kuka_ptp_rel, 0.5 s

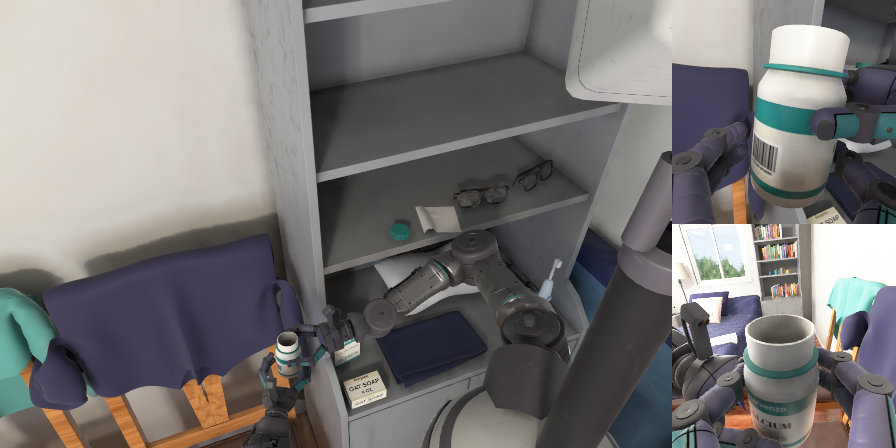R joints 70 63 91 121 -41 16 26, 395 -89 1091, 70 71 -5, 71 -70 -1, 36, tips 0 -25 96, 8 22 97, -8 22 97. L joints 107 0 27 89 -68 59 97, 401 -86 1061, 34 -94 0, -94 -34 0, 50, tips 0 33 96, 8 -28 97, -8 -28 96. Torso joints 410. Camera 78 325 1798, 35 -68 -64, -90 -42 -4

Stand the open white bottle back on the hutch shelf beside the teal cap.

R: PTP_REL {A1 -1.18, A2 1.46, A3 1.48, A4 -0.68, A5 -1.32, A6 -0.79, A7 1.44}
R: GRIP(21.6)
L: GRIP(64.4)
L: SET_thumb({thumb_x 0.0, thumb_y 5.0, thumb_z 0.1})
L: SET_index({index_x 0.0, index_y -7.9, index_z 0.1})
L: SET_middle({middle_x 0.0, middle_y -8.4, middle_z 0.0})
